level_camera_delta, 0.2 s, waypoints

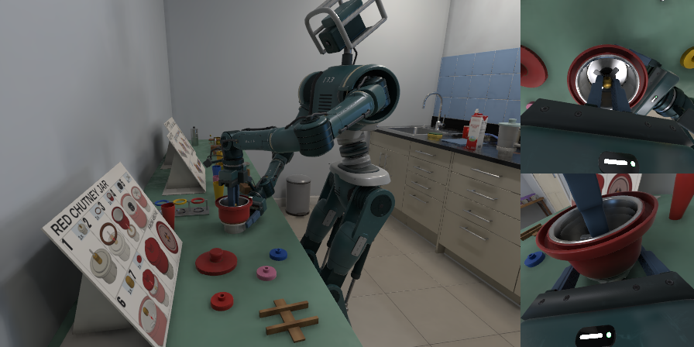R -84 432 953, -50 27 -82, -85 1 52, 94. L -88 369 949, -1 100 0, 38 0 93, 17. Base. Camera 463, 0 27 96, 100 0 0

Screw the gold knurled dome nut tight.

R499500500500500500486 L500501500500485500515 B500500500
